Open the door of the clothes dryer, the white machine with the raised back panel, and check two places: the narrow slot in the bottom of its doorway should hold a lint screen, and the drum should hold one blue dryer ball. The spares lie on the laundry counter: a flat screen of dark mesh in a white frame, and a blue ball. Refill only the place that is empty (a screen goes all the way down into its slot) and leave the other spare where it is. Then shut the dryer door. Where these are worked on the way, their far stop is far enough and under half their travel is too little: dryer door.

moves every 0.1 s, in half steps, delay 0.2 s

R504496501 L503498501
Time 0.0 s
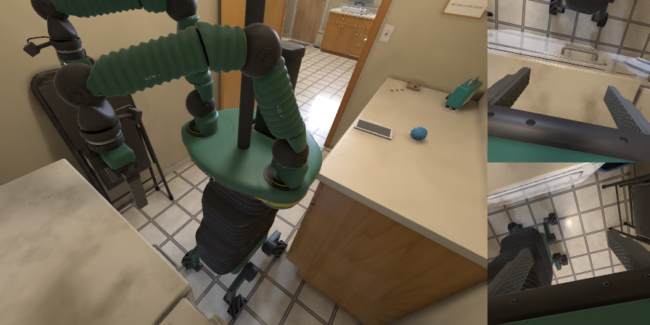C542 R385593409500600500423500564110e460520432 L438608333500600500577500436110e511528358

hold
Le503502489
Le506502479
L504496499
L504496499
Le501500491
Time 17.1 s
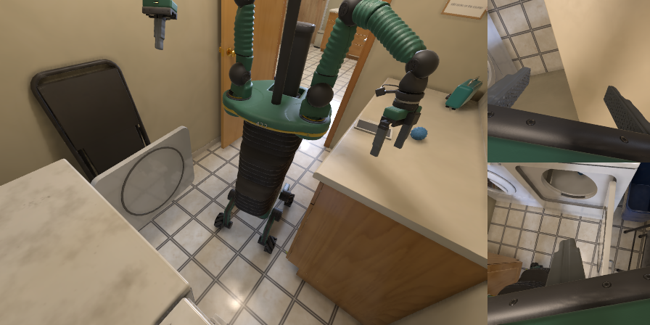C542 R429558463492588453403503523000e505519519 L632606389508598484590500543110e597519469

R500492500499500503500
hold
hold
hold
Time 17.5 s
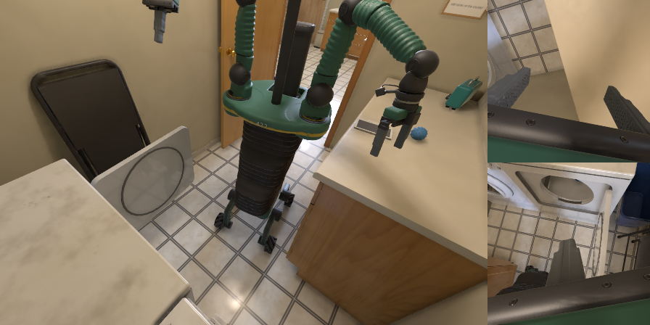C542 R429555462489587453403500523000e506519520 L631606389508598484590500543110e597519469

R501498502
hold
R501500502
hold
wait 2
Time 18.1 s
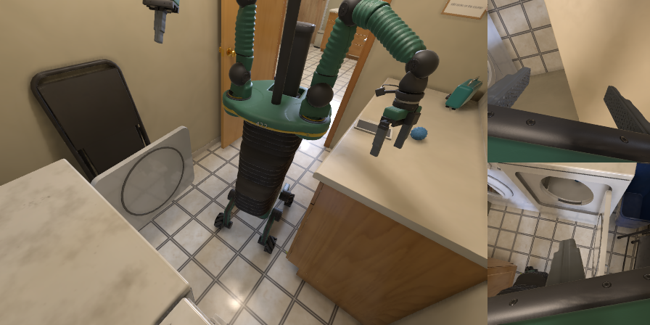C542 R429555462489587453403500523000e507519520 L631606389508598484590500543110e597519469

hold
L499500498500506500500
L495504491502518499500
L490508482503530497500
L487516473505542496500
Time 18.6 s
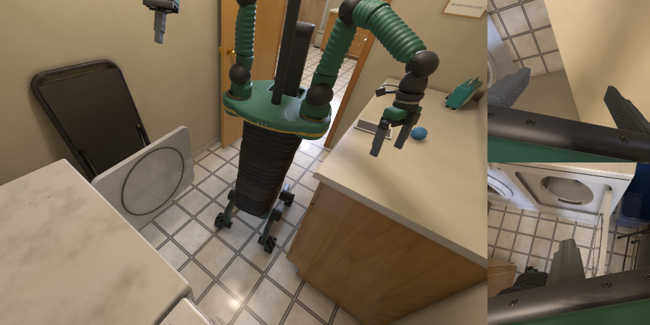C542 R429555462489587453403500523000e507519520 L631607388507599485593499537110e597519468

L483522466506554498500
L479530461507562502500e510508446
L474538458504568505500e519510443
L471544457501574510500e528514443
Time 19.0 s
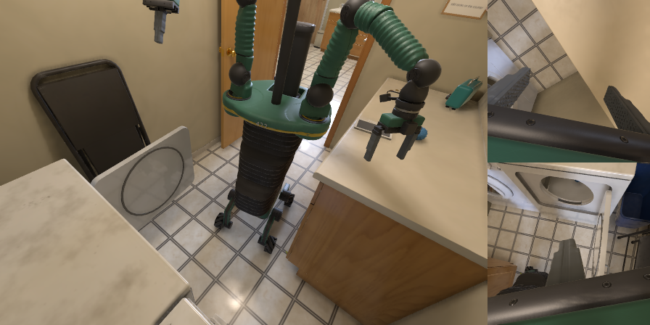C542 R429555462489587453403500523000e507519520 L627612381503599488600497501110e597521458

L466544454498578513500e535518445
L466542454492576515500e543522450
L465536457487572519500e546524460
L466528459481566521500e548524468
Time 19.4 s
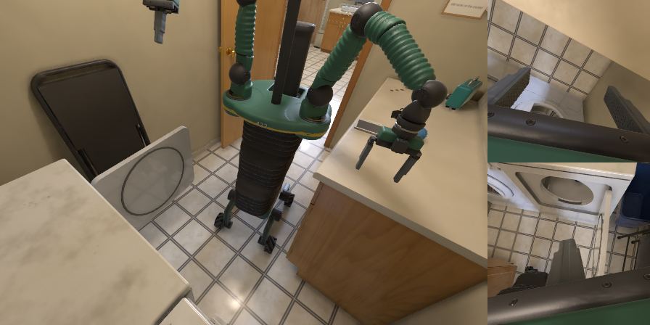C542 R429555462489587453403500523000e507519520 L620622371488599490585505447110e604524446

L469518462479558519500e549522476
L474510466476548518500e545520483
L481504473478538516500e539516490
L485498480482526510500e530512495
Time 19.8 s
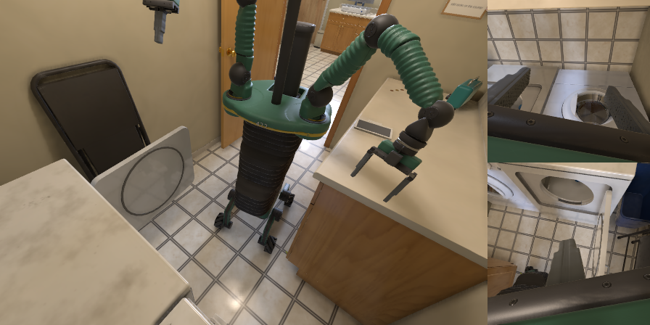C542 R429555462489587453403500523000e507519520 L614627362469594487553506416110e614530439

L490496489487516506500
R499498504
hold
hold
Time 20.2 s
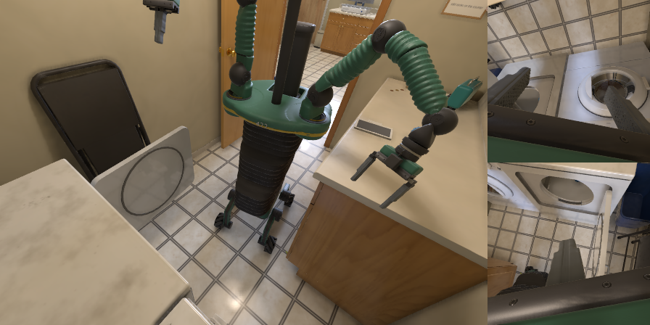C542 R429555462489587453403500523000e507519520 L611628359462591483541500409110e619531439

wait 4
L501496504
hold
hold
hold
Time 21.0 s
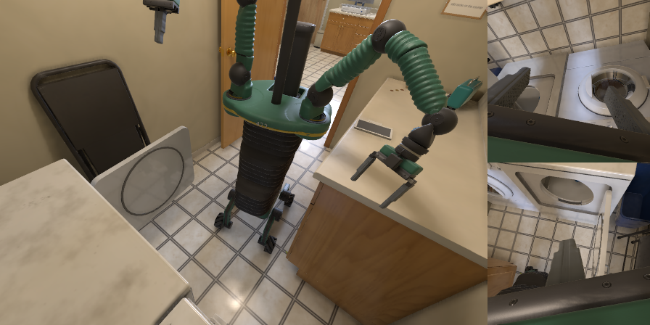C542 R429555462489587453403500523000e507519520 L612628359462591483541500409110e619531439

B497500503
B489500508
B480501516
B471501524
B463501530
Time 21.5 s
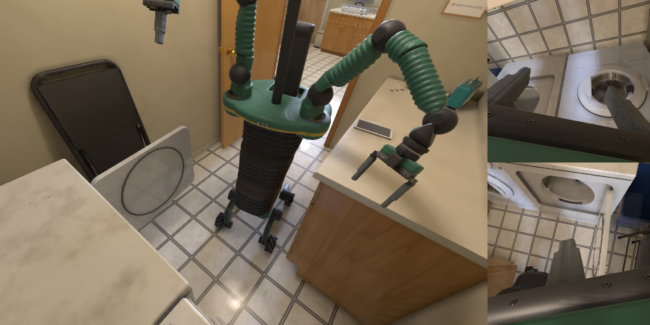C542 R431555462490588453402500521000e509519523 L615628362462591483543500410110e622531445

B455501536
B448501542
B442500547
B437500551
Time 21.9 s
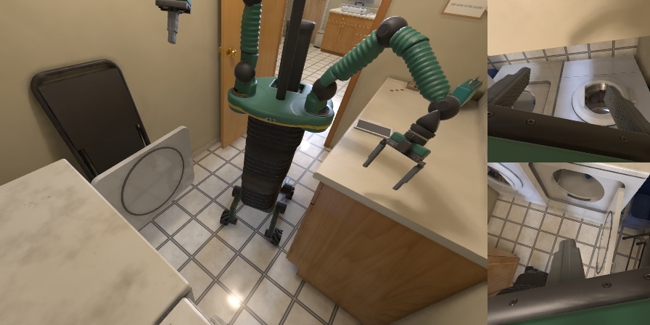C542 R445555466494587452401500512000e516519535 L638628385464591479552500414110e637531470

L497494505 B434500554
B433500555
B432500555
B433500555
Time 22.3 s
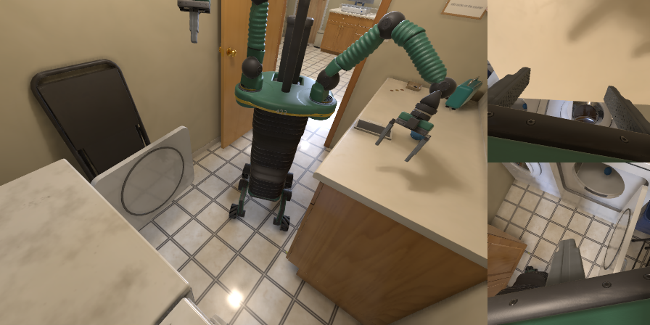C542 R465555475502587452400500496000e523519554 L668628426468591473564500424110e654531509

B435500553
B438500550
B443501546
B449501541
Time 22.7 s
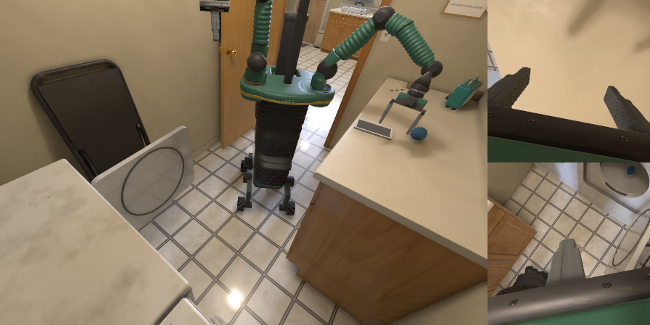C542 R483555487510587452402500479000e528519574 L692628472473591468576500435110e664531552

B456500536
B464500529
B473501522
B482501515
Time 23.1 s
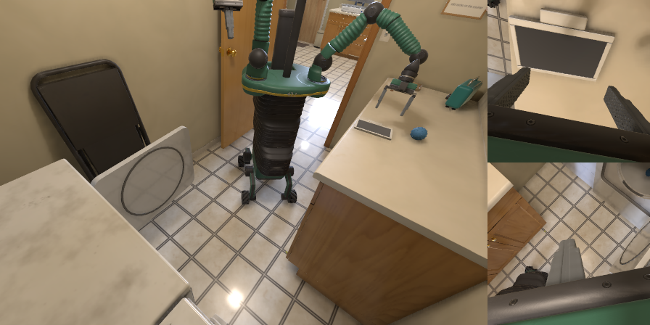C542 R495555498516587454405500468000e529519589 L704627508477591465583500445110e667531581

B492500507
hold
hold
hold
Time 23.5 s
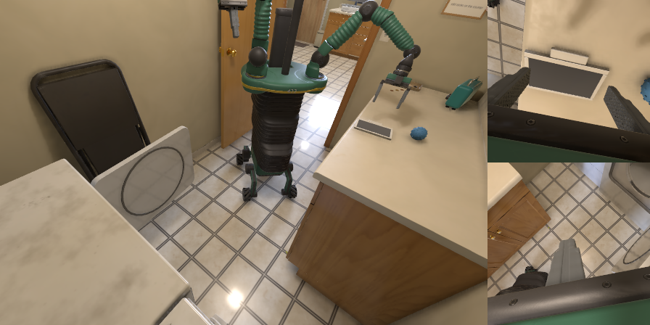C542 R498554502517587454407500464000e529519592 L707627520478591464585500448110e667531589

hold
hold
hold
hold
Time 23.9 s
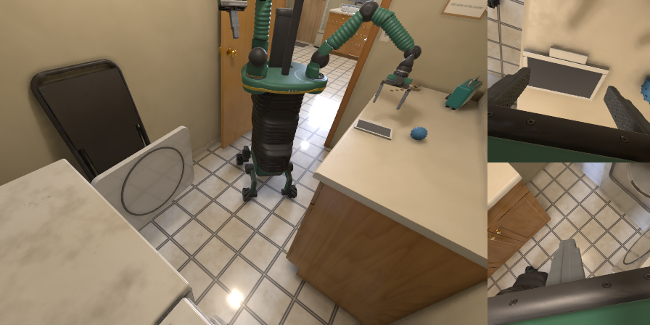C542 R498555501517587455407500464000e529519592 L707627519478591464585500448110e667531588

L496506499500500500495
L496516499500500500490
L493530498
L492542496
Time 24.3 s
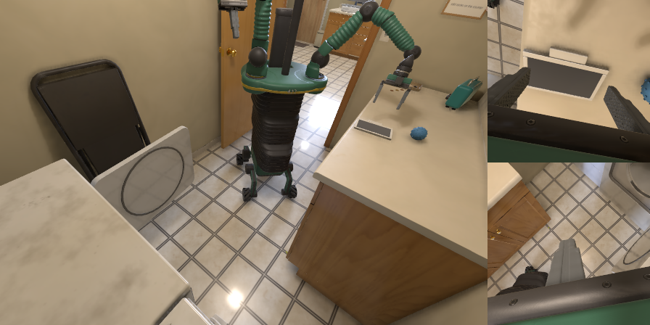C542 R498555501517587455407500464000e529519592 L706629519478591464585500448103e668532588

L490554495
L487560494
L490554495
L492544496499498498497
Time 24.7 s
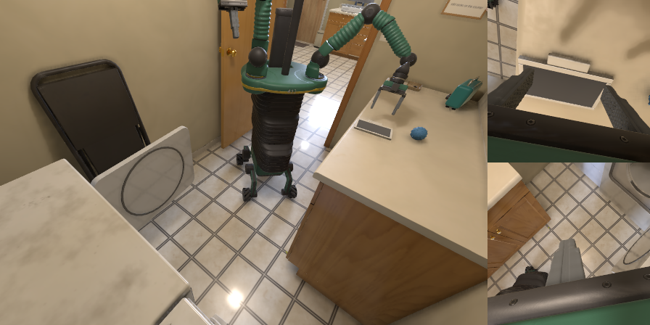C542 R498555501517587455407500464000e529519592 L704641517478591464585501448100e672535586

L493534498
L493526498
L495520497
L497516499
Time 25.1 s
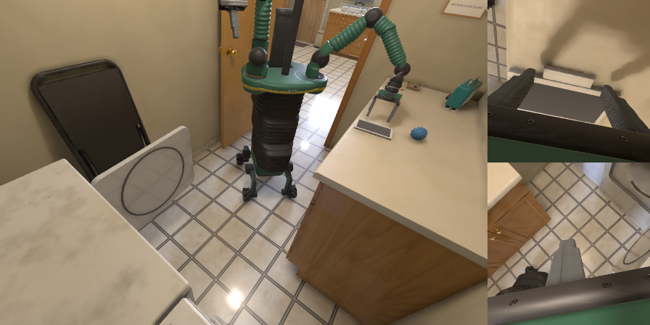C542 R498555501517587455407500464000e529519592 L703650516478591464586500448097e676538584

L497510499
L498504501
hold
hold
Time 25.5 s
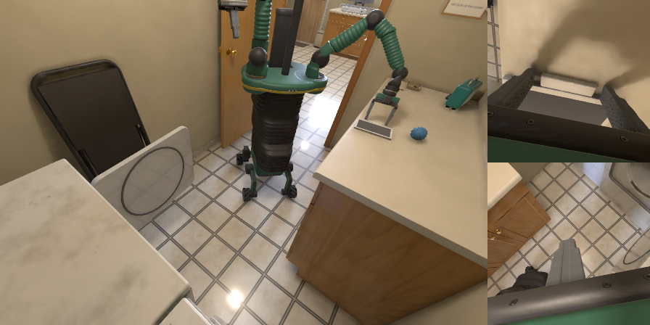C542 R498555501517587455407500464000e529519592 L703653515478591464586500448097e677540584

L498496501
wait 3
L499496503500500500460
L499496503500500500460
L498496501500500500460
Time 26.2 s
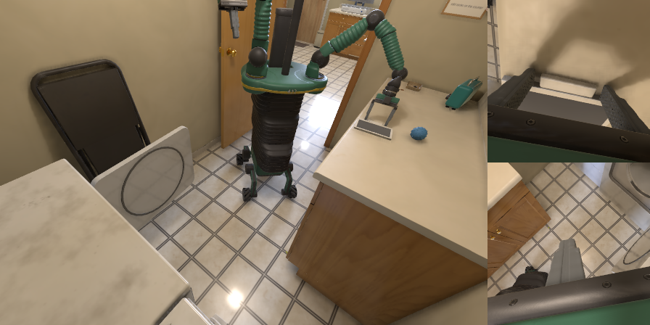C542 R498555501517587455407500464000e529519592 L703653515479591464586500449092e677540583

L498496501498500501460
L498496501500500500490
L499496503500500500490
L499494503500500500490
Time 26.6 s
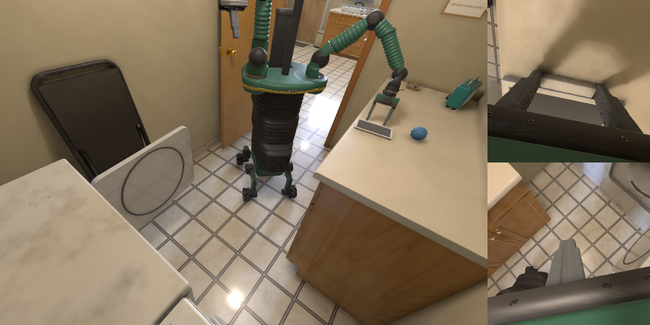C542 R498555501517587455407500464000e529519592 L703653515478591464586500449079e677540584

L496488501
L496472501
L496454501
L499436503
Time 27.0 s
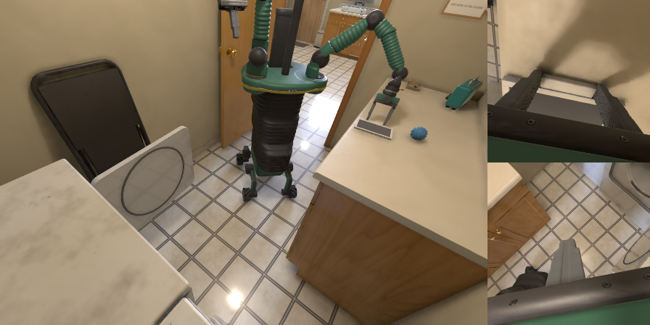C542 R498555501517587455407500464000e529519592 L703652515478591464586500449079e676539584

L499420503
L499414503
L496418501
L498434501
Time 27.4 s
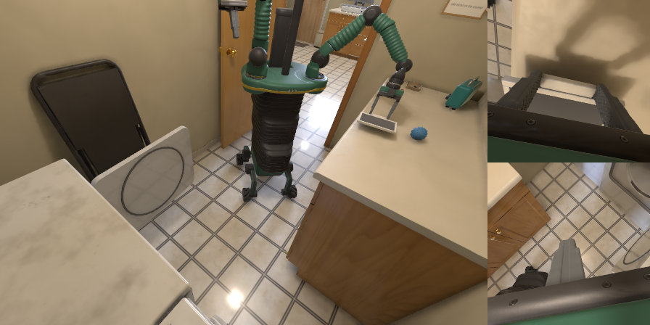C542 R498555501517587455407500464000e529519592 L703638516479591464586500449079e669533586

L499454503
L499474503
L498488501
L498494501
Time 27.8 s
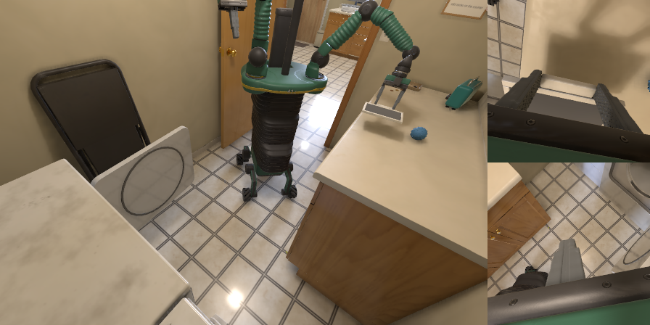C542 R498555501517587455407500464000e529519592 L703626516479591464586500449079e665530588

hold
hold
L496496501498502501500
L488496495499508498500
L470498485503516497500
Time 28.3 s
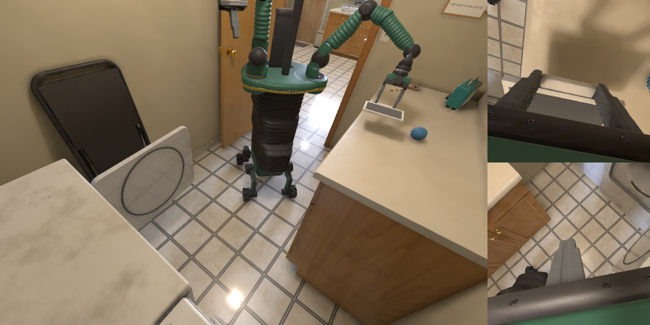C542 R498555501517587455407500464000e529519592 L703626515478591464585500448079e665530588

L449500472509526495500
L429502462510538492500
L412504455513548487500
L396502452513556483500
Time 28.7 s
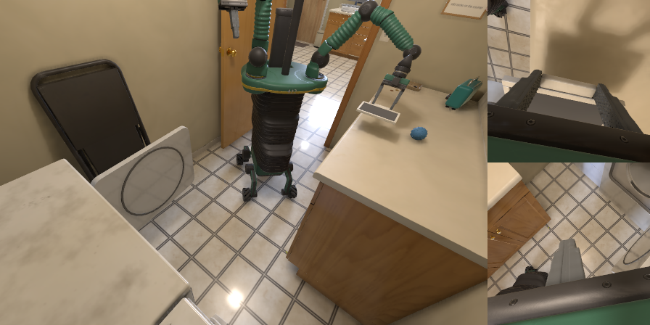C542 R498555501517587455407500464000e529519592 L693626510475593473574500433079e664531583

L383500452512564479500
L373498453511572475500
L365494453510578472500
L357490454506582467500
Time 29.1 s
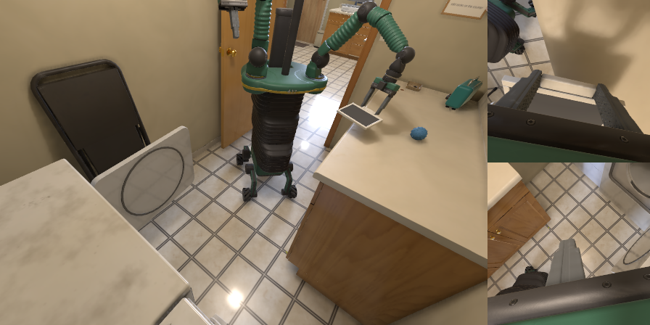C542 R498555501517587455407500464000e529519592 L666628498485599496528500404079e657531573

L349486456499584465500
L340480461495586466500
L334476468489586466500
L328472476483586468500
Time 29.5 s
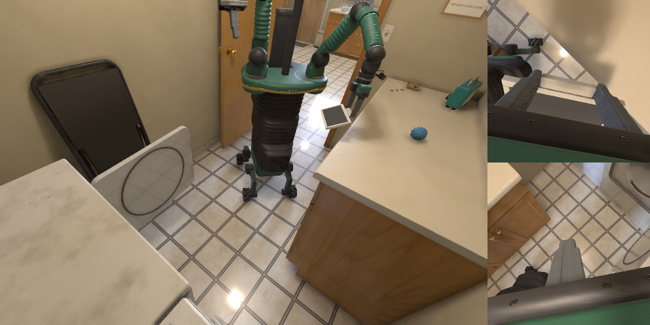C542 R498555501517587455407500464000e529519592 L638626490507600499473501404079e643531564

L323466486479586473500
L322462497476582478500
L329462509476576485500
L342464520478566490500
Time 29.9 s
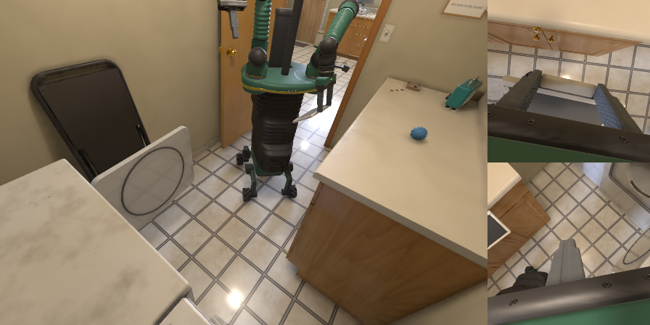C542 R498555501517587455407500464000e529519592 L595618486520594471417501444079e628528564

L365468525481556494500
L397472525484542497500
L433480520489528499500
L468488512496514501500
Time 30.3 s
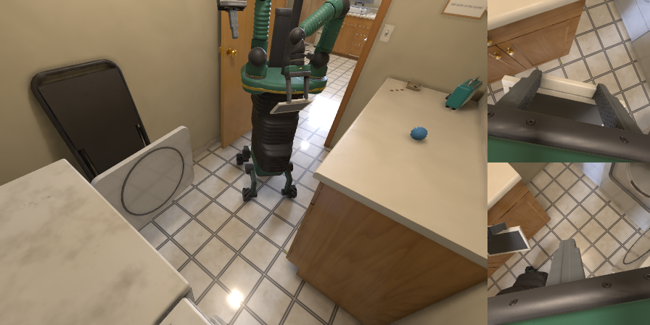C542 R497555501518587455407500464000e529519592 L570613491512588454403501476079e620527569

hold
hold
hold
hold
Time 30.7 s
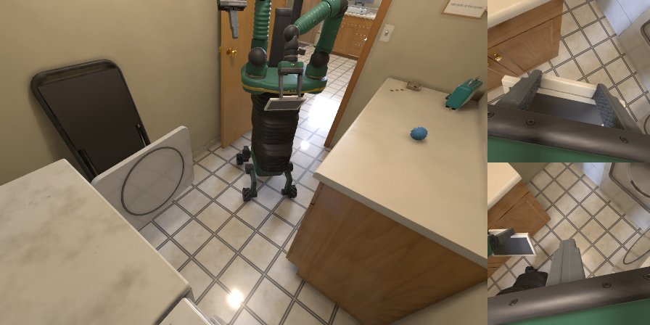C542 R498555501518587455407500464000e529519592 L566612492509587452402500482079e619526569

hold
hold
L505498503
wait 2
L503496501
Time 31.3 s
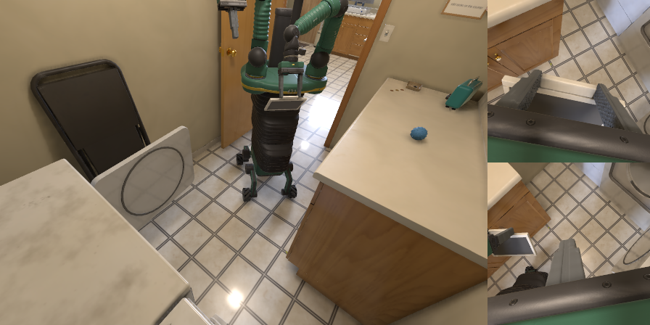C542 R498555501518587455407500464000e529519592 L567612492509587452402500482079e619526570

hold
hold
B503500498
B509499493
B516498488
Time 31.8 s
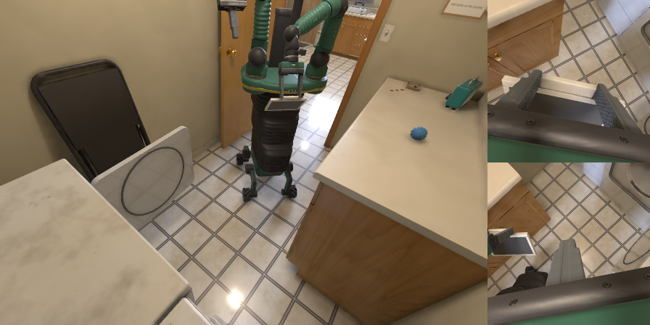C542 R497555501517587454407500464000e529519592 L566612492509587452402500482079e619526569

B523496483
B530495479
B536495474
B541494470
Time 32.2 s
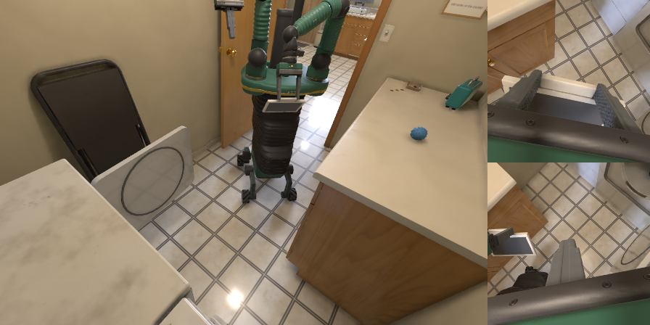C542 R492555495515587454405500469000e528519584 L561612482506587452401500487079e617526557

B546493466
B551492462
B556491459
B560490456
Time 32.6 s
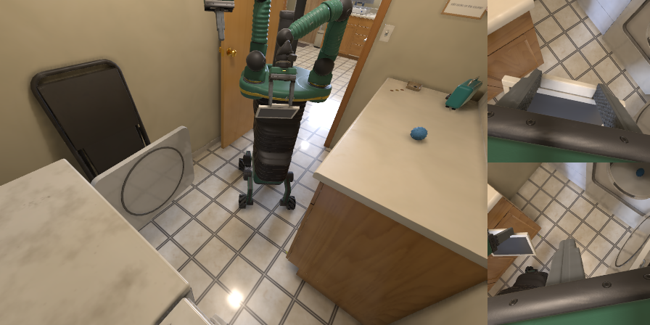C542 R480555484510587452402500479000e526519569 L547612465501587451400500497079e611527533

B564489453
B566488452
B568488450
B569488449
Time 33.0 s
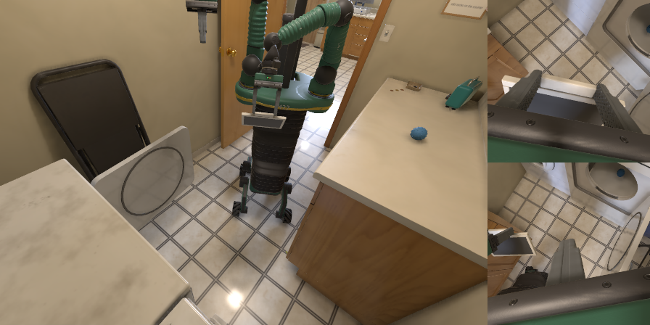C542 R462555470503587451400500493000e519519549 L526612442494587452401500511079e598527501

B570488448
B571488448
B571488448
B569488449
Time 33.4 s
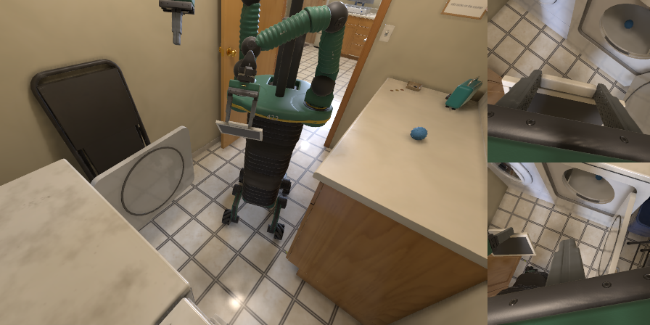C542 R440555459496587451400500509000e508519527 L498612420487587453404500527079e579526467

B567488451
B565488452
B562489454
B558491457
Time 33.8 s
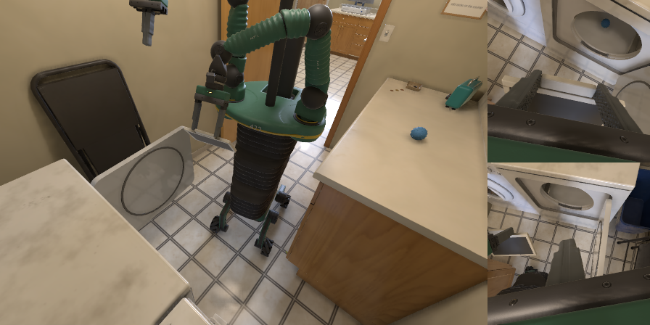C542 R416555451488587453403500524000e495519509 L468612404480588456409500541079e555526438

B554491460
B550492463
B545493467
B540494471
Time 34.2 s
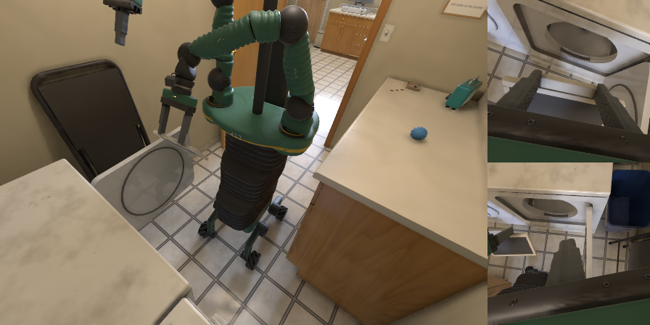C542 R397555448483587455407500536000e482519495 L442612395475588459415500552079e533526418

B534495476
B527496480
B520497485
B514498490
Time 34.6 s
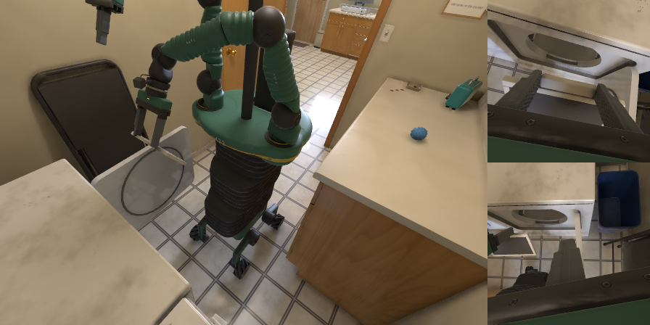C542 R384555447479587456410500543000e473519487 L425612391472588461419500559079e518526406

B508499494
hold
hold
hold
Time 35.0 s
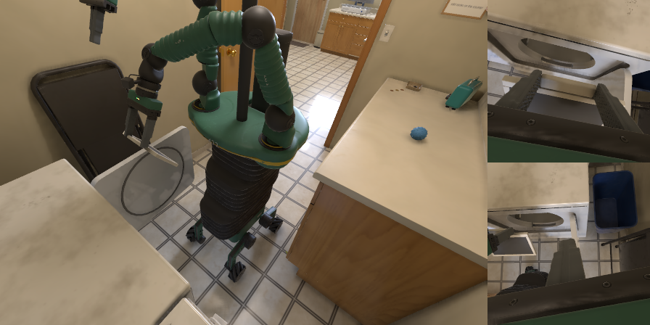C542 R381555447478587457411500545000e470519485 L420612390471587461420500561079e514526403

hold
hold
hold
R503500501 L503500501
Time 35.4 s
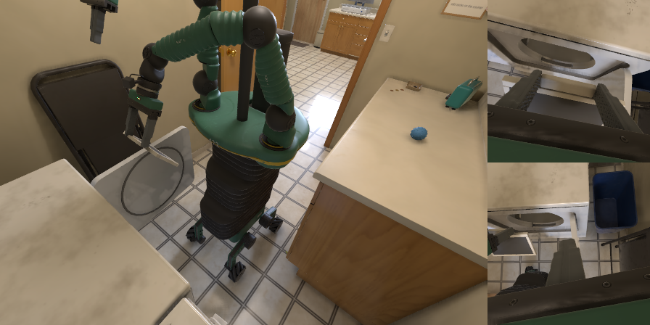C542 R381555447478587457411500545000e470519485 L421612390471587461420500561079e514526403

R504508501e500512500 L504508501e500512500
R504516501e500522500 L504516501e500522500
R504524501e497530499 L502524499e500530500
R504530501e497536499 L502530499e500536500
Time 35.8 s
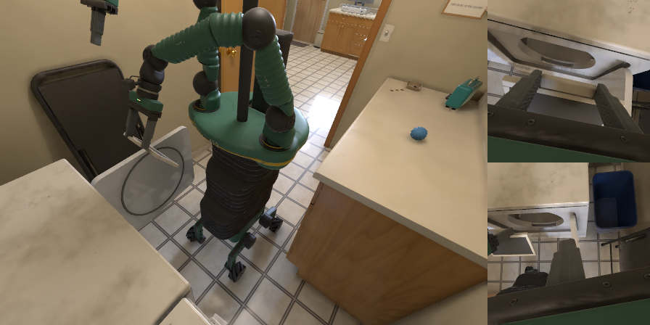C542 R381557447478587456411500545000e470521485 L421614390471587461420500561079e514529403

R504540501e500542500 L503540501e500542500
R504546501e500544500 L504546501e497544499
R503552501e503542501 L504552501e495546497
R502546499e500542500 L503546501e497544499
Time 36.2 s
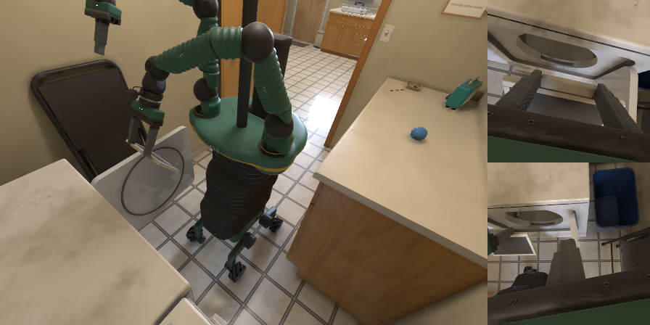C542 R381566447478587456411500545000e470530485 L421623390471587461420500560079e513537403

R504538499e498542501 L503538501e500542500
R504536501e498542501 L503534501e500542500
R504536501e500542500 L504538501e500542500
R504538501e499542498 L502540499e499542498
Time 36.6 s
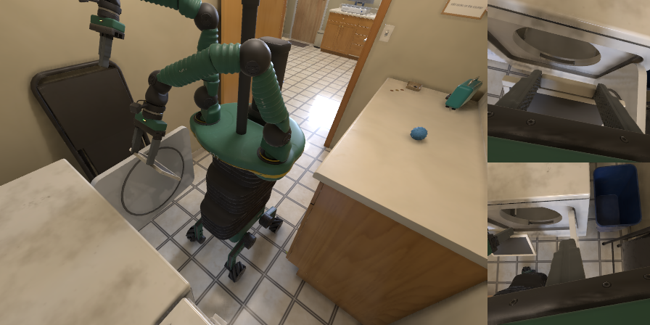C542 R381576447478587456411500545000e471539486 L421633390471587461420500561079e513546403

R504538501e499542498 L502538499e500542500
R503540501e498542501 L503538501e500542500
R503538501e498542501 L503536501e500542500
R504538501e499542498 L503540501e499542498
